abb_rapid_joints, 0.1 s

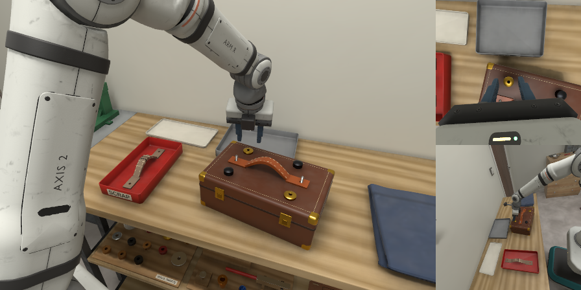R joints 3 21 105 12 39 -35, 624 -2 959, 29 12 -95, 39 -92 1, 42. Torso joints 423. Camera 58 -292 1355, 68 48 -56, 56 -83 -1
MoveAbsJ [3.2,20.5,104.8,12.4,38.7,-34.9], vmax, fine, tool0;
g_MoveTo 42.0;
Set_torso [422.8];

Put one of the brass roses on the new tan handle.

MoveAbsJ [3.2,21.1,105.1,12.7,37.7,-35.3], vmax, fine, tool0;
